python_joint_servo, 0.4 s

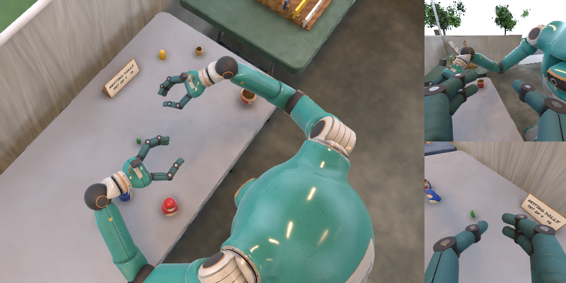R joints 49 38 -5 112 -119 70 -111, 579 -119 890, 52 65 -55, 82 -57 11, 22, tips 0 -20 146, 12 19 146, -12 19 146. L joints 51 28 6 113 -64 87 -135, 398 58 1032, -25 -97 -7, -97 25 -6, 54, tips 0 36 145, 12 -35 146, -12 -35 146. Torso joints 401. Base. Camera 58 426 2245, 21 -35 -91, -78 -63 7
right.servo_j([0.848, 0.672, -0.096, 1.963, -2.068, 1.224, -1.929])
right.gripper.move(0.022)
right.move_thumb(0.000, -0.020, 0.146)
right.move_index(0.012, 0.019, 0.146)
right.move_middle(-0.012, 0.019, 0.146)
left.servo_j([0.889, 0.490, 0.111, 1.979, -1.126, 1.523, -2.360])
left.gripper.move(0.054)
left.move_thumb(0.000, 0.036, 0.145)
left.move_index(0.012, -0.035, 0.146)
left.move_middle(-0.012, -0.035, 0.146)
torso.move(0.401)
base.move(0.000, 0.000, 0.000)

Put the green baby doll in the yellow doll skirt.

right.servo_j([0.985, 0.693, -0.397, 1.946, -2.236, 1.164, -1.831])
right.move_thumb(0.000, -0.021, 0.146)
left.servo_j([0.888, 0.490, 0.111, 1.979, -1.126, 1.523, -2.361])
left.move_index(0.012, -0.035, 0.147)
left.move_middle(-0.012, -0.035, 0.147)
